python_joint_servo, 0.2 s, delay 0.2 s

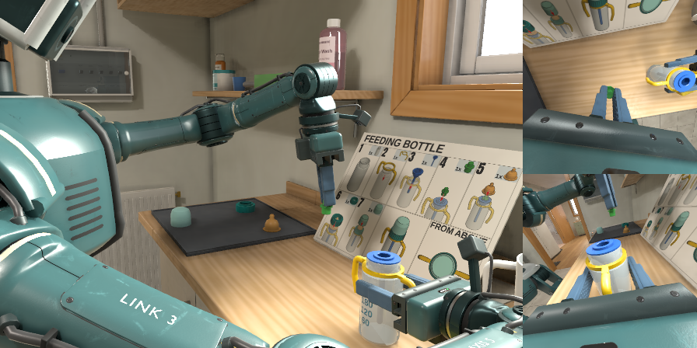R joints 67 26 -73 51 -25 84 -98, 533 -52 965, -30 95 -9, 95 30 1, 59. L joints 95 29 -75 89 88 -102 52, 511 113 1057, 14 -2 -99, -14 -99 0, 12. Torso joints 366. Base. Camera 230 -571 1244, 22 96 -19, 97 -22 0
right.servo_j([1.161, 0.458, -1.266, 0.894, -0.433, 1.458, -1.710])
right.gripper.move(0.059)
left.servo_j([1.660, 0.499, -1.308, 1.560, 1.533, -1.787, 0.913])
left.gripper.move(0.012)
torso.move(0.366)
base.move(0.000, 0.000, 0.000)

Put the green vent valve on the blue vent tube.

right.servo_j([1.153, 0.452, -1.267, 0.880, -0.435, 1.463, -1.723])
right.gripper.move(0.046)
left.servo_j([1.695, 0.151, -1.321, 1.257, 1.508, -1.758, 0.751])
left.gripper.move(0.008)
torso.move(0.373)
